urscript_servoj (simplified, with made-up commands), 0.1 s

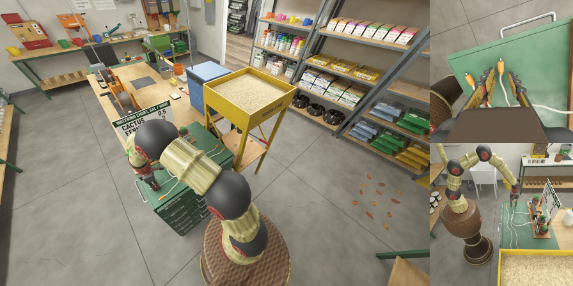R joints -18 24 37 84 0 35 -58, 583 179 26, -1 -1 -100, 97 -24 -1, 34. Torso joints 438. Base. Camera 41 146 906, 50 -42 -76, -63 -77 1
servoj([-0.3121, 0.4249, 0.6423, 1.4721, -0.0020, 0.6090, -1.0173])
rq_move(190)
set_torso([0.438])
set_base([0.000, 0.000, 0.0000])

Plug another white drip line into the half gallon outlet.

servoj([-0.3134, 0.4301, 0.6455, 1.4705, -0.0042, 0.6015, -1.0161])
rq_move(255)
set_base([0.000, 0.000, 0.0002])
